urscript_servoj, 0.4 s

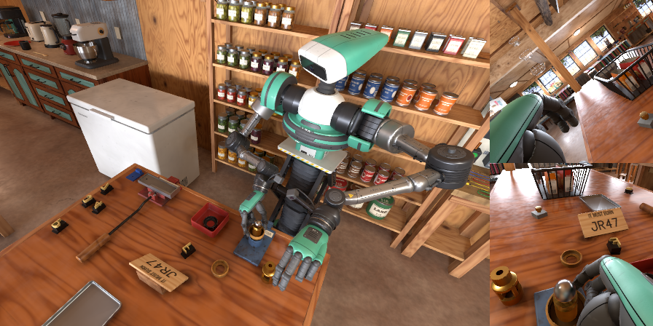R joints 35 19 -56 109 3 -76 99, 493 59 78, 25 54 -80, 91 -41 0, 35, tips 15 12 125, 14 78 125, 6 45 63, -10 43 55, -22 42 51. L joints 111 55 -118 101 20 -43 91, 657 251 242, 58 3 -81, -81 -4 -58, 46, tips 15 -16 124, 24 -77 125, 6 -77 125, -10 -40 66, -22 -39 59. Torso joints 368. Base. Camera 944 328 794, -62 -47 -62, -64 77 6
servoj([0.6189, 0.3234, -0.9789, 1.8963, 0.0542, -1.3281, 1.7317]) # right
rq_move(162) # right
set_thumb([0.015, 0.012, 0.125]) # right
set_index([0.014, 0.078, 0.125]) # right
set_middle([0.006, 0.045, 0.063]) # right
set_ring([-0.010, 0.043, 0.055]) # right
set_little([-0.022, 0.042, 0.051]) # right
servoj([1.9391, 0.9632, -2.0645, 1.7558, 0.3513, -0.7489, 1.5872]) # left
rq_move(133) # left
set_thumb([0.015, -0.016, 0.124]) # left
set_index([0.024, -0.077, 0.125]) # left
set_middle([0.006, -0.077, 0.125]) # left
set_ring([-0.010, -0.040, 0.066]) # left
set_little([-0.022, -0.039, 0.059]) # left
set_torso([0.368])
set_base([0.000, 0.000, 0.0000])

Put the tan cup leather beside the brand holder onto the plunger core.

servoj([0.6160, 0.3220, -0.9813, 1.8910, 0.0495, -1.3218, 1.7333]) # right
rq_move(158) # right
set_thumb([0.015, 0.011, 0.125]) # right
set_index([0.015, 0.079, 0.125]) # right
set_middle([0.007, 0.045, 0.063]) # right
set_little([-0.021, 0.042, 0.051]) # right
servoj([1.9388, 0.9628, -2.0645, 1.7546, 0.3514, -0.7482, 1.5872]) # left
rq_move(134) # left
set_ring([-0.010, -0.040, 0.065]) # left
